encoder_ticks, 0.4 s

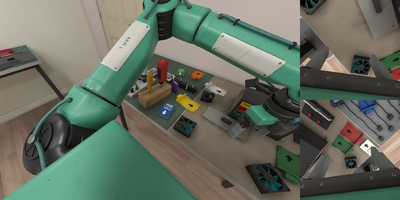R joints 141 47 -127 89 -58 94 72, 583 -348 283, 0 0 -100, -64 -77 0, 96. L joints 117 10 -102 104 114 -78 -44, 461 -62 134, 0 1 -100, 74 -67 0, 96. Torso joints 481. Base. Camera 114 53 474, 51 48 -71, 68 -73 0
3652,2580,601,3065,1388,3120,2872,96,3379,2161,882,3227,3349,1164,1545,96,481,0,0,2048

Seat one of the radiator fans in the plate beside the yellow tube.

3651,2580,601,3066,1388,3118,2873,96,3335,2009,871,3125,3331,1202,1586,96,482,0,0,2048
